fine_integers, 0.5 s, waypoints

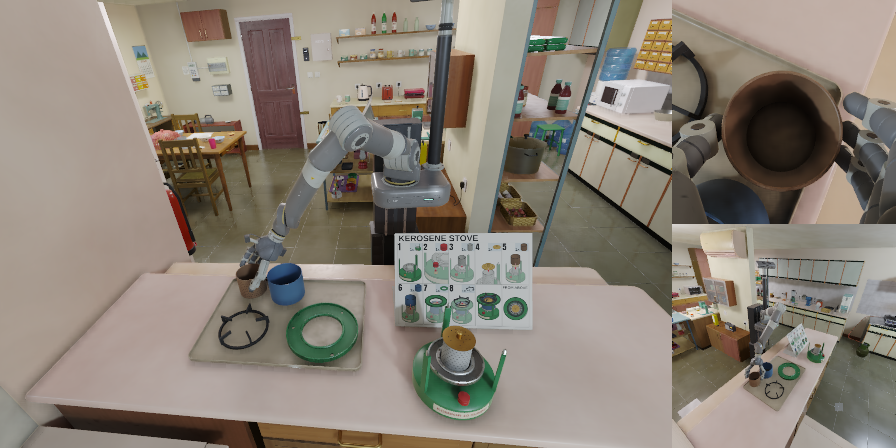R 328 -586 993, 20 -59 -78, -95 -32 0, 109, tips 0 -68 176, 30 65 178, 0 65 178, -30 65 178. Base. Camera 1284 -190 1761, -86 -6 -51, -3 100 -7
32822,-58627,99337,21488,-15470,7532,10900,0,-6754,17627,3034,6471,17793,0,6476,17815,-3034,6454,17790,0,0,0

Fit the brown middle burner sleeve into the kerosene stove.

32812,-58618,99346,21488,-15469,7530,9500,0,-6223,17625,3034,5529,17788,0,5525,17810,-3034,5503,17785,8,0,2
